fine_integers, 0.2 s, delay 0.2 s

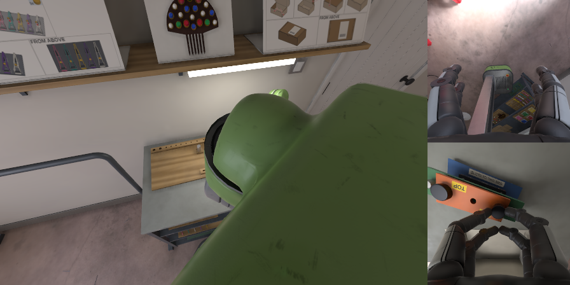R 117 -768 955, 0 0 -100, -71 -70 0, 20, tips 18 -18 146, 18 18 146, -18 7 143, -18 -8 142. L 47 569 1060, 0 0 -100, 100 -9 0, 126, tips 18 74 147, 18 -74 147, -18 -74 147, -18 74 147. Base. Head -60 52. Camera 68 -68 1661, 31 -54 -78, -87 -50 0
11714,-76815,95465,-28952,12137,-15,2016,1838,-1821,14649,1842,1795,14636,-1842,713,14269,-1842,-797,14247,4669,56918,105961,23197,21176,-74,12610,1842,7399,14658,1842,-7408,14654,-1842,-7408,14653,-1842,7406,14654,0,0,0,-10486,9012

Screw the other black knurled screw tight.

13139,-76314,95552,-21315,23121,14,516,1860,-526,14154,1842,-82,13949,-1842,-19,13992,-1842,-135,13943,4659,56948,105945,23195,21175,-102,12610,1842,7402,14656,1842,-7410,14652,-1842,-7410,14652,-1842,7410,14652,3,1,3,-10506,9010
